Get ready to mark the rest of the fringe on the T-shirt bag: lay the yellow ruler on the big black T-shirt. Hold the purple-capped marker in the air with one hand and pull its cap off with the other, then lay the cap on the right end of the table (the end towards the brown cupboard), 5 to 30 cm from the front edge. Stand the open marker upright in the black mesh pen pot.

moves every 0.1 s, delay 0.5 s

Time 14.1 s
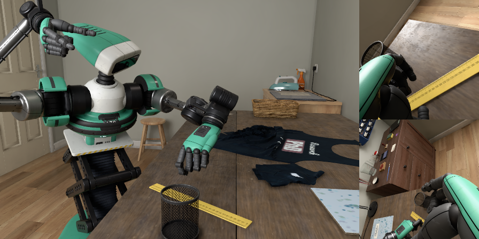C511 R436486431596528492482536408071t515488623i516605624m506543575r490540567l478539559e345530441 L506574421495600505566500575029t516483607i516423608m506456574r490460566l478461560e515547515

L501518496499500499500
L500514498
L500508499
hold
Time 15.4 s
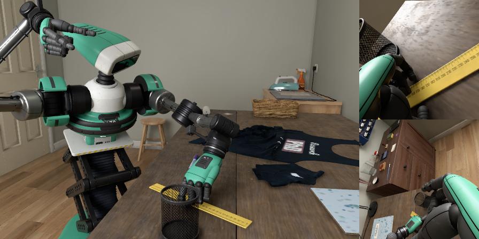C511 R436486431596527492482536408071t515488623i516605624m506543575r490540567l478539559e345530441 L506592413496600503564500577026t516481607i516424607m506456574r490460566l478461560e507549509

Lt500497499i500505500
Lt500497500i500505500
Lt500499499i500502499
Lt500496498i501505498m500500498r500500498l501500498
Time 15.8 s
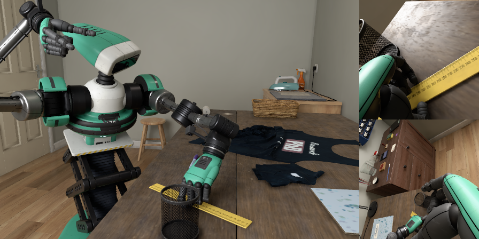C511 R436486431596527492482536408071t515488623i516605624m506543575r490540567l478539559e345530440 L506592413496600503564500577019t517477607i517430607m506456574r490460566l478461560e506549508

Lm500500497r500500497
Lt500494498i501507498m500500497l501500497
Lt500493498i501508498m500500497r500500497
Li501509497m500500497r500500497l500500497
L501497501t501492497m500500497r500500497
L500492501
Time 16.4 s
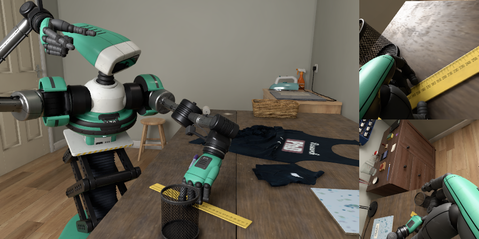C511 R436486431596528492482536408071t515488623i516605624m506543575r490540567l478539559e345530440 L506592413496600503564500577017t517476607i517432607m506456572r490460564l479461558e506549508

L500484500t501491496i502510496m500500497r500499498l500499498
L499477500
L499470500t500490496i502511495m500500497r499499498l500499498
L499466501
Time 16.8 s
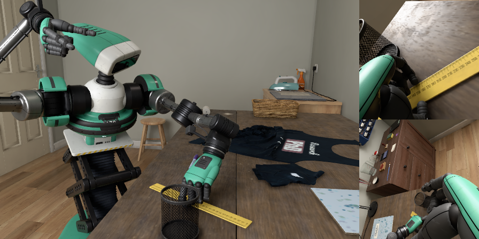C511 R436486431596527492482536408071t515488623i516605624m506543575r490540567l478539559e345530440 L506591413496600503564500577017t517476607i517432608m506456569r491460561l479461556e506549508

L500469500m500499498r500499498l500499498
L500477501
L500487500
Lm500500499r499499499l500499499
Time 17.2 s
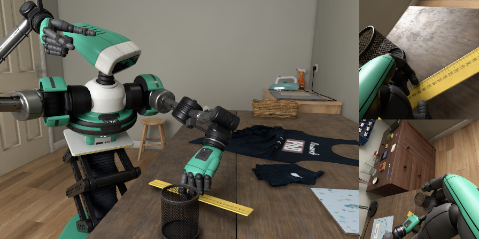C511 R436486431596527492482536408071t515488623i516605624m506543575r490540567l478539559e345530440 L506583413496600503564500577017t518476607i517432608m506456565r490459559l479460553e507545508

hold
L499500501
hold
hold
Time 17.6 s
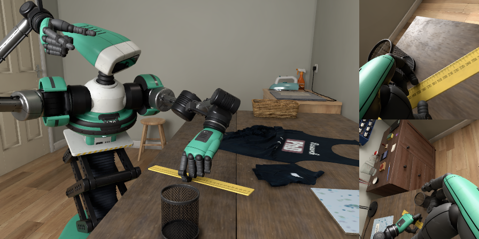C511 R436486431596527492482536408071t515488623i516605624m506543575r490540567l478539559e345530441 L506573413496600503564500577018t518476607i517432608m506455563r490458557l478459551e506540507

L510498507500499500500e512501508
L521495516500497500500e522504516
L535493527500496501500e531508525
L542491534500496501500
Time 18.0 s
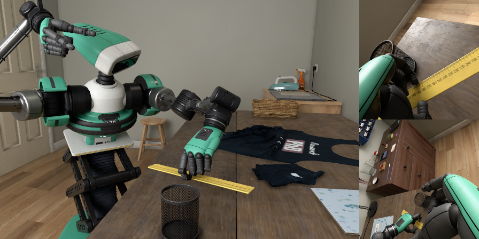C511 R436486431596528492482536408071t515488623i516605624m506543575r490540567l478539559e345530441 L506573413496600503564500577017t518476607i517432608m506455563r490458556l478458551e506540507

L547492539500495501500
L548492541500495500500
L549493543501495500500
L548494545501495500500
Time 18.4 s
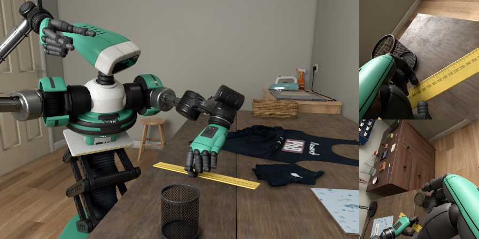C511 R436486430596528492482536408071t515488623i516605624m506543575r490540567l478539559e345530440 L512572417497600503562500578017t518476607i517432608m506455563r490458556l478458551e511541510

L546496546500495501500
L545499547500495501500e519503537
L544501548501495500500e517501537
L542502549501496500500e514501536
